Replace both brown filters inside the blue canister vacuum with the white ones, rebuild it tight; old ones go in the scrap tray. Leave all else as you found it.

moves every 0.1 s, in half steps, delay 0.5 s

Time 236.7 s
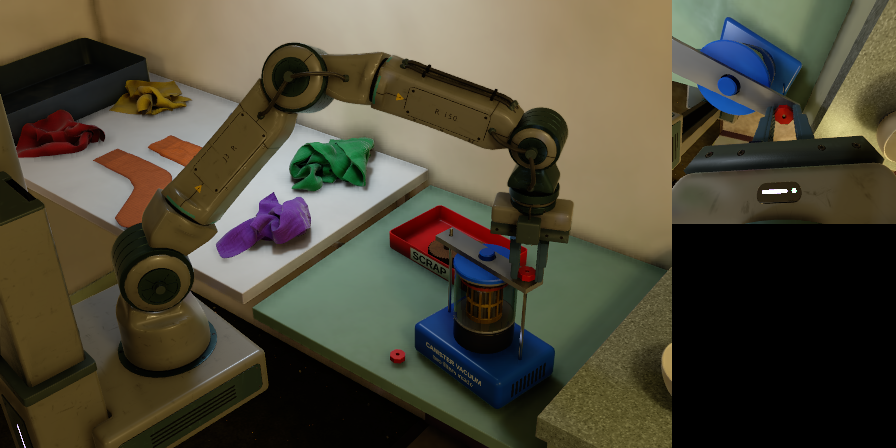C533 R560699512500600501593500463025e477626543

R498504501500558500500
R497504502500558500500
R497504502500554500500
R497504502500536500500
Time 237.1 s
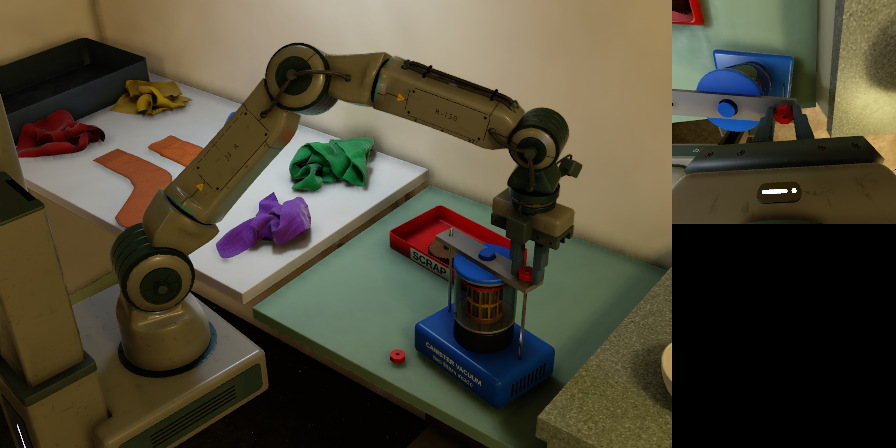C533 R560699511500600500570500428025e478628547

hold
hold
hold
R497504502500496500510
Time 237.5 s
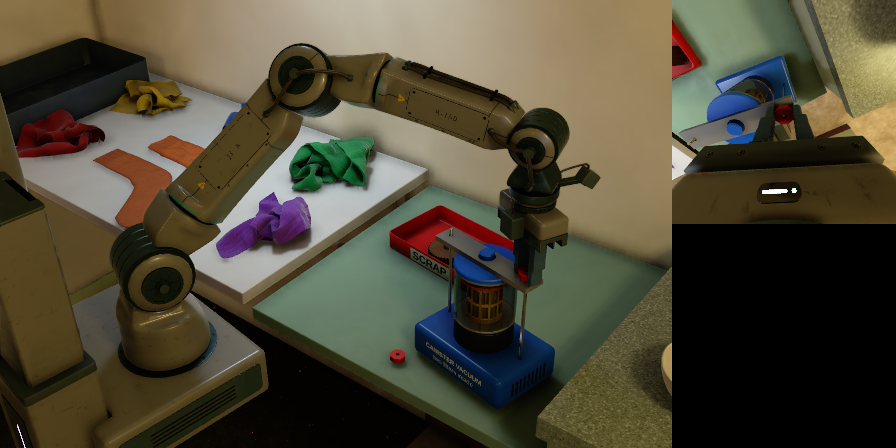C533 R560699511500600500535500406025e479630549

R497504502500486500500
R497504502500452500500
R498500501500416500500
R498500501500396500500
R498500501499392498500
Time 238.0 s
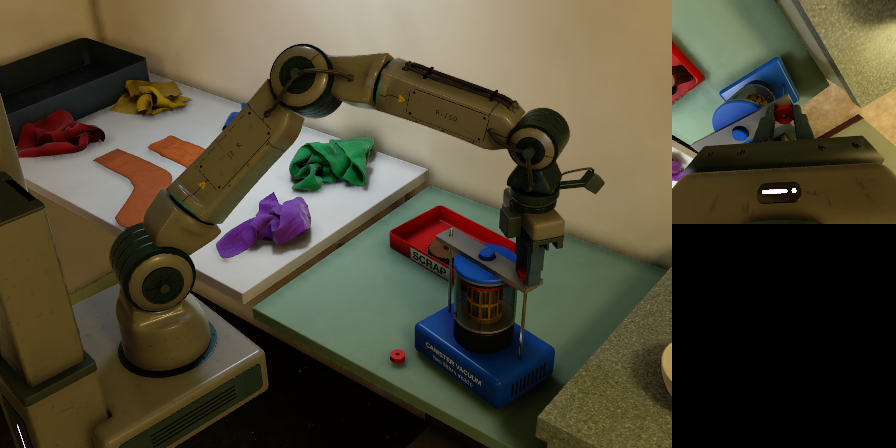C533 R560699511500600500524500403025e479631550

R498500501499392498500
R498500501500392500500
R498502501498394501500
R498502501500394500500
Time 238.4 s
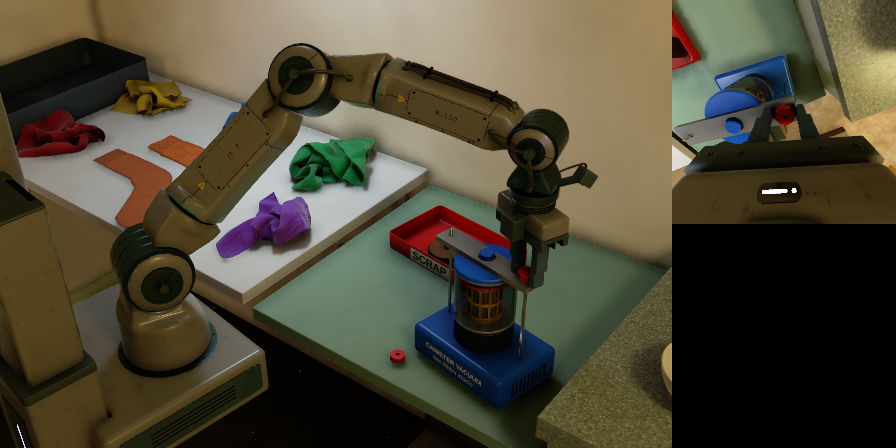C533 R560700512500600501553501415035e479629548

R497500502500392500500
R497500499500392500500
R498502501500394500500
R498502501500400500500
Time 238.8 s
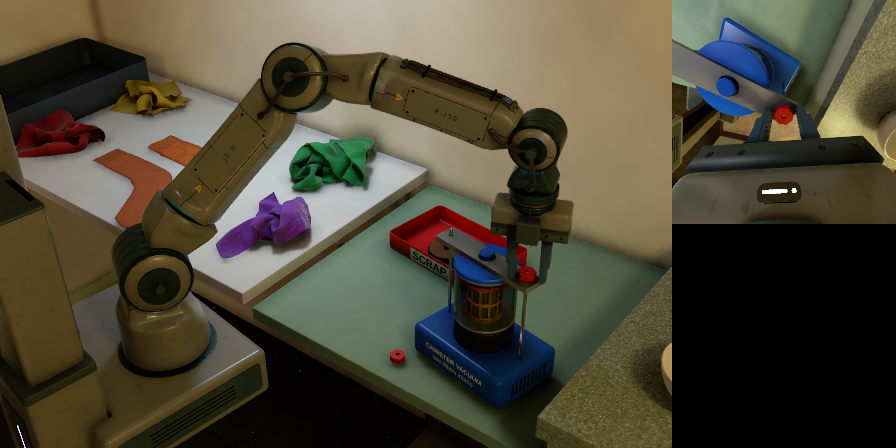C533 R560700512500600500597500476035e477626543

R498500501500432500500
R497500502500470500500
R498502504500492500500
hold
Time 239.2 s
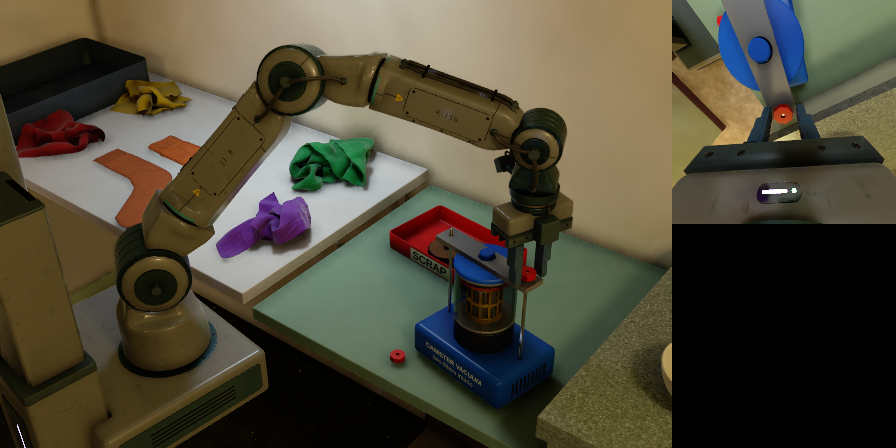C533 R560700511500600500586500550035e476624537

hold
R498500501500500500485
hold
hold
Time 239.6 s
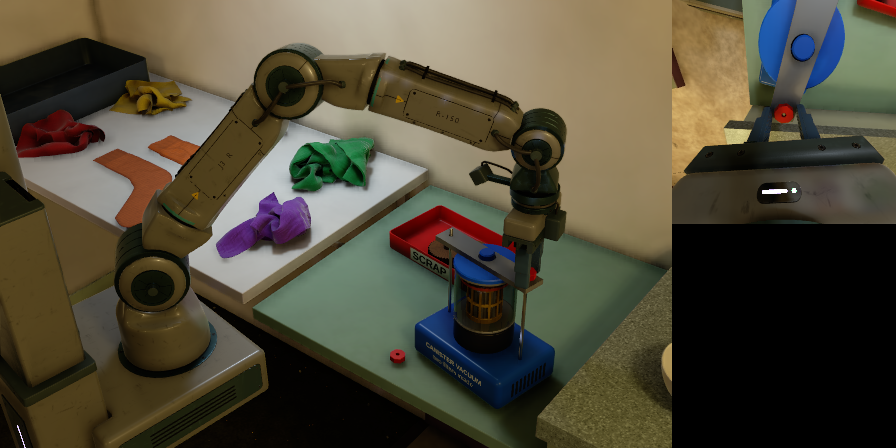C533 R560700511500600500552500585035e475623534

hold
R499502503499506498500
R499502503499528498500
R499502503500550500500
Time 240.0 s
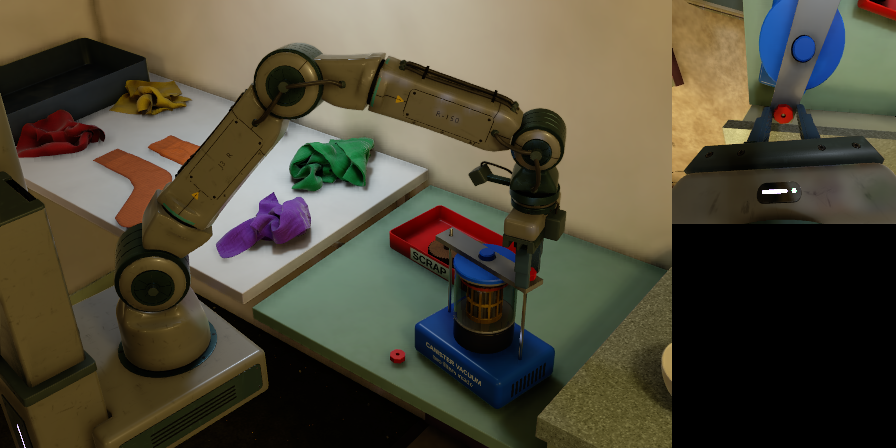C533 R560700511500600501551500586033e475623534

R498502504500562500500e517516516
R498502504500566500500
R498502504500566500500
R499502503500566500500
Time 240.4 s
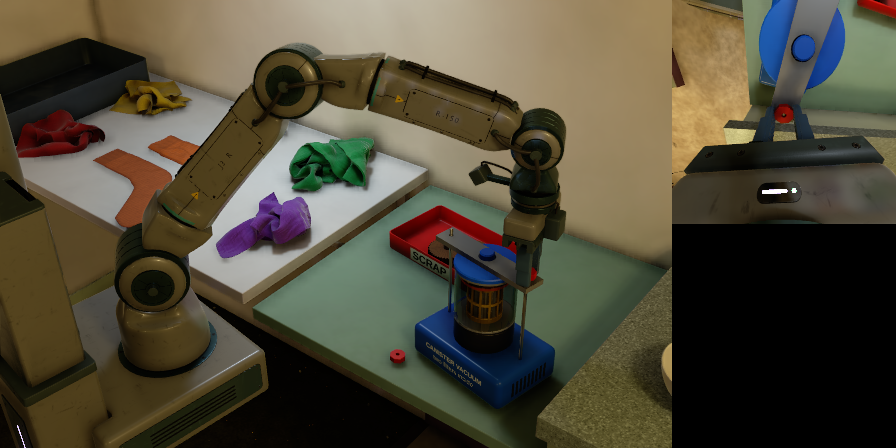C533 R560700511500600500554500584025e475623534

R499502503500566500500
R499502503500566500500
R499502503500566500500
R499502503500566500500
